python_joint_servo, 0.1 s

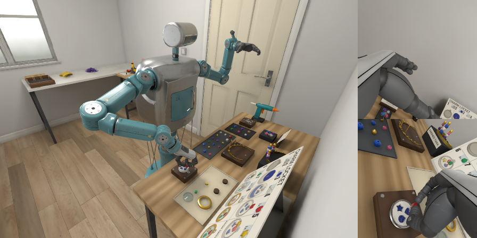R joints 57 78 -73 123 64 -38 8, 418 -275 45, 1 0 -100, 75 66 1, 2, tips 18 34 106, 18 57 108, 7 44 64. L joints 18 61 62 132 99 -83 90, 353 347 497, 45 -86 -24, -89 -46 -2, 96, tips 15 12 123, 21 -106 124, 4 -106 125. Torso joints 280. Base. Camera 783 -726 636, -59 64 -49, 73 68 0
right.servo_j([0.988, 1.358, -1.275, 2.144, 1.118, -0.655, 0.141])
right.gripper.move(0.002)
right.move_thumb(0.018, 0.034, 0.106)
right.move_index(0.018, 0.057, 0.108)
right.move_middle(0.007, 0.044, 0.064)
left.servo_j([0.313, 1.070, 1.077, 2.300, 1.735, -1.447, 1.572])
left.gripper.move(0.096)
left.move_thumb(0.015, 0.012, 0.123)
left.move_index(0.021, -0.106, 0.124)
left.move_middle(0.004, -0.106, 0.125)
torso.move(0.280)
base.move(0.000, 0.000, 0.000)

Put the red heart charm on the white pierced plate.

right.servo_j([0.987, 1.368, -1.286, 2.126, 1.192, -0.630, 0.024])
right.gripper.move(0.000)
right.move_thumb(0.018, 0.037, 0.104)
right.move_index(0.020, 0.053, 0.106)
